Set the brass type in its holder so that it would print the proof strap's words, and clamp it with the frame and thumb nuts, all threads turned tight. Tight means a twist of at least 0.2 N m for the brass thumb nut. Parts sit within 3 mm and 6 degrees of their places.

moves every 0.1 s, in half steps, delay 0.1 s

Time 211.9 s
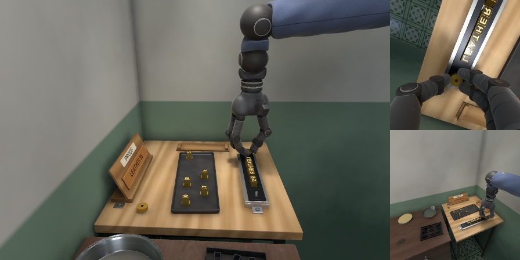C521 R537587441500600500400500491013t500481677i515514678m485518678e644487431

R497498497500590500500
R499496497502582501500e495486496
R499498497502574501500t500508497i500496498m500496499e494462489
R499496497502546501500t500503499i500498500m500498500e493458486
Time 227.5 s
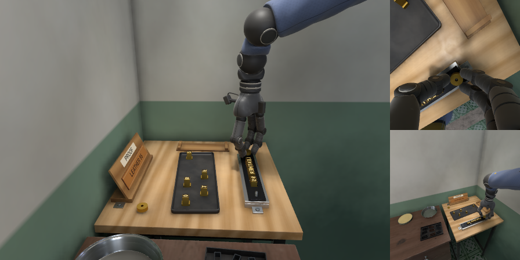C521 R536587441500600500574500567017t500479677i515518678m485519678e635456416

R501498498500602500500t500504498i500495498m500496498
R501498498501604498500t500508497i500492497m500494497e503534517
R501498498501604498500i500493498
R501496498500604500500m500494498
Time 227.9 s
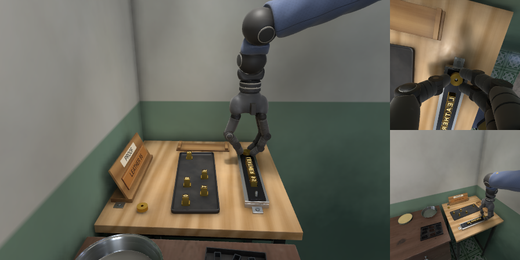C521 R536588442500600500600500499015t500480676i515518678m485518678e638463421

R501498498500602500500e503536517
R503498499500600500500
R501496498500600500500
R501498498500600500500e500530511
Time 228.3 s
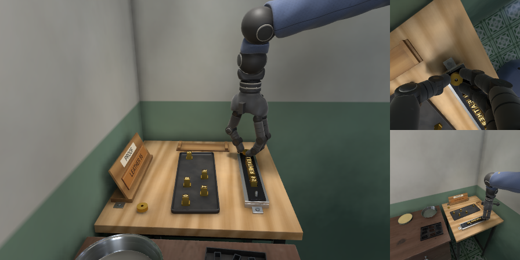C521 R536588442499600500572500431015t500480676i515517678m485518677e640469424

R501498498500600500500
R502496496500600500500
R502498496498600499500e500530511
R502498496498600499500
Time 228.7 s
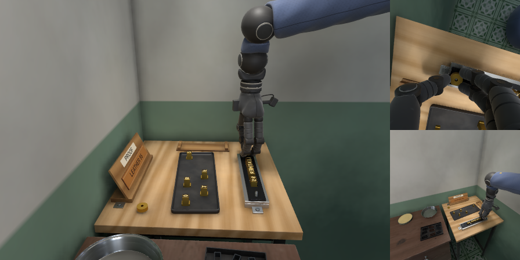C521 R536588442499600500506500400015t500480676i515517678m485518678e642475427

R502498496500600500500
R502498496500600500500e501524507
R502498496500600500500
R502496496500600500500
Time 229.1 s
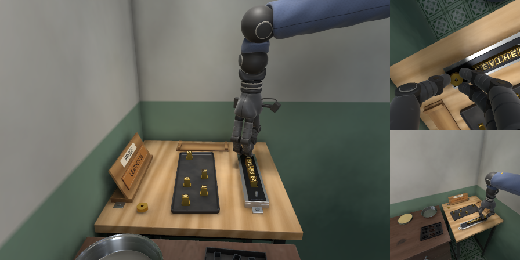C521 R537588442500600500437500422015t500480676i515517678m485517678e643480429

R500498496500600500500
R500498496500600500500e498524505
R500496496500598500500
R500498496500596500500
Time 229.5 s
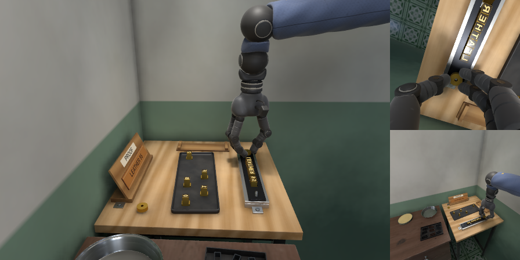C521 R537588441500600500400500493015t500480676i515517678m485517677e644485430

R500498496500594500500e494502499
R500496496500592500500e492460488
R500496496500570500500t500504498i500497499m500498499e492448483
R500494496500530500500t500499500i500500501m500500501e492466488
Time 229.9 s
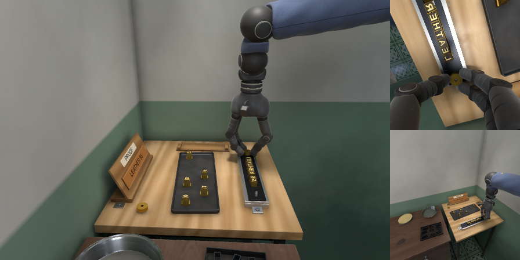C521 R537588441500600500413500550015t500480676i515517678m485517677e643482429

R501492498500482500500t500498500i500502500m500501500e495478491
R501492498500440500500t500497500i500503500m500502500e495480491
R501492498499416502500m500502499e495480491
R501494498500406500500t500499500i500503500m500503500e493482492
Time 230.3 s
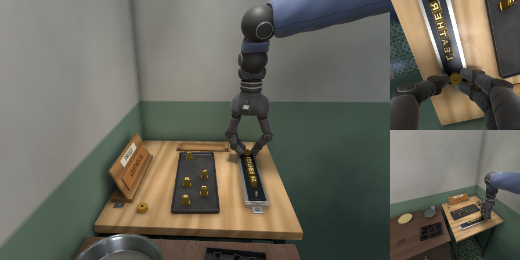C521 R537587441500600500402500522020t500477676i515520678m485519678e642474426

R500494500502402501500
R500496500500400500500e489482491
R500498500500400500500m500501500
R500496500502400501500e489476486
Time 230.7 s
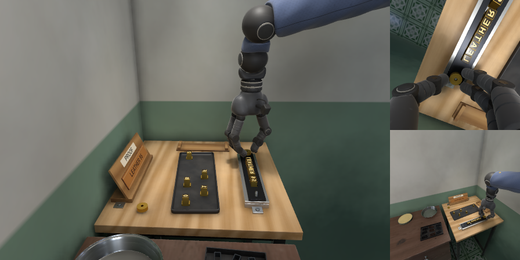C521 R537587442500600500413500451022t500477676i515522678m485521678e641469424

R501496498500400500500
R499494497500400500500
R499496497500400500500e484478486
R499498497502400501500
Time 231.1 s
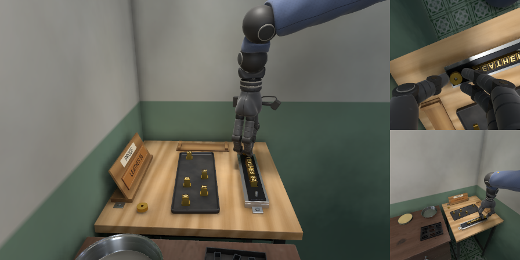C521 R536587442500600500461500408023t500477676i515522678m485522678e639465422

R497496497502398501500e482472481
R499496497500398500500
R499496497500400500500e479474479
R499496497500402500500
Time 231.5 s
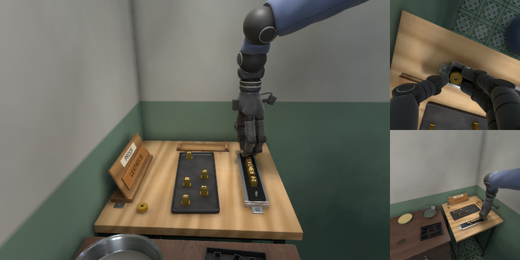C521 R536587442500600500534500406023t500477676i515522678m485522678e636458418

R500496496502402501500
R500496496502404501500e490494493
R500498496500404500500e495506502
R499496497500404500500e496510505
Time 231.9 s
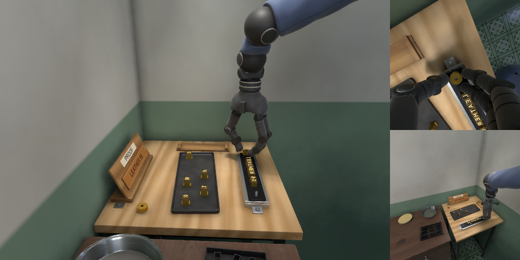C521 R536587442500600501588500452023t500477676i515522678m485522678e634452414

R500496496500404500500e497508503
R501498494500404500500e497508503
R502498495500404500500e497508503
R502500496500406500500e497508503
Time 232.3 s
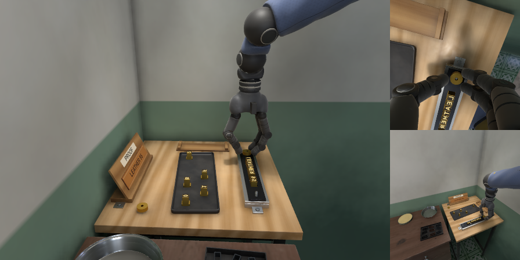C521 R536587441500600500595500530023t500477676i515522678m485522678e634453414

R502502496500406500500e497510503
R502502496500408500500i500499500e497508503
R502500496500436500500t500504500i500495500m500496500e499512506
R500496496500476500500e501520512
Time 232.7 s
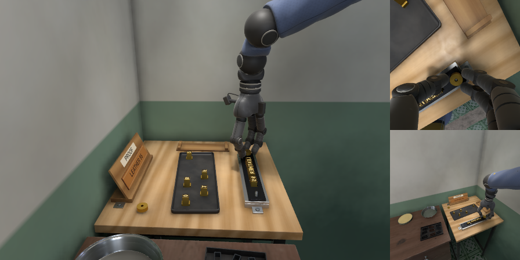C521 R536588441500600500563500577022t500477676i515521678m485522678e634453414

R501498498500522500500t500504500i500495500
R498498499500562500500t500501500i500498499m500501500
R498496499500588500500t500504498i500497498m500498499
R498498499500600500500t500507497i500495497m500495498
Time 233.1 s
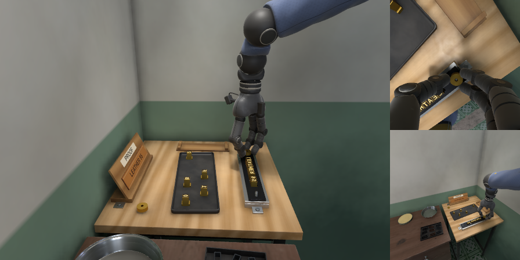C521 R536588441500600500580500560018t500479677i515519678m485520678e636457417

R501498498500604500500t500508497i500494498m500493498
R501496498500606500500e503534517
R501496498500604500500
R501496498501602498500
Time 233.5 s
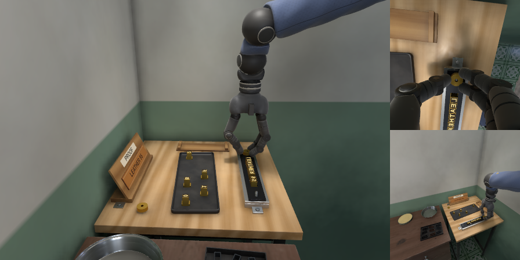C521 R535588442500600500599500488013t500481676i515517677m485518677e638464421

R501496498501602498500
R501496498500600500500e502532514
R502496496500600500500
R502496496500600500500
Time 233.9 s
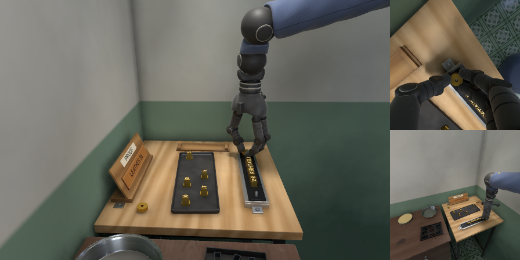C521 R536588442500600500564500423013t500481676i515516677m485518677e640470425

R502498496500600500500e501532512
R502496496500600500500
R502496496500600500500e499526508
R502498496500600500500
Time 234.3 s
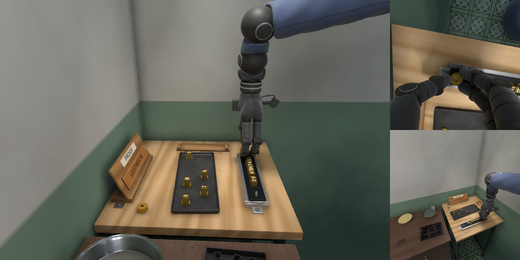C521 R536588442500600500486500401013t500481676i515516677m485517677e642477428

R502496496500600500500
R500496496500600500500e499526508
R500496496500600500500
R500496496500598500500e499522506
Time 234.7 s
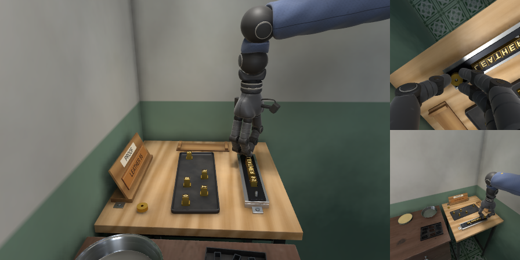C521 R537588442500600500429500429013t500481676i515516677m485517677e643481429

R500496496500600500500
R500496496500598500500
R500496496499598502500e502520505
R499496497499596502500e499510502
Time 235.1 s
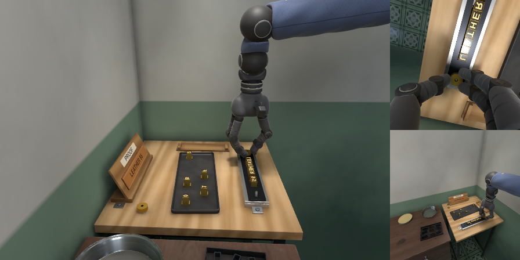C521 R537588441500600500400500495013t500481676i515516677m485517677e643485430

R499496497500594500500e493480492
R497496497500584500500e487458485
R499496497500550500500
R501496498e495490496
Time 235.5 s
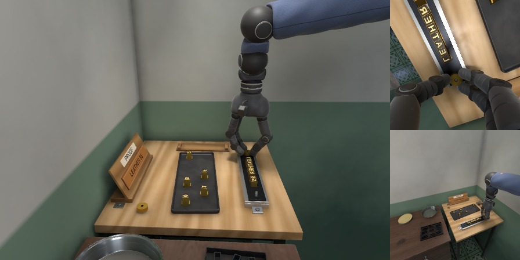C521 R537588441500600500417500555013t500481676i515516677m485517677e643481429

hold
hold
R501494498502506501500t500506498i500498499m500497499e496498498
R499492497t500502500i500499500m500499500e494488495
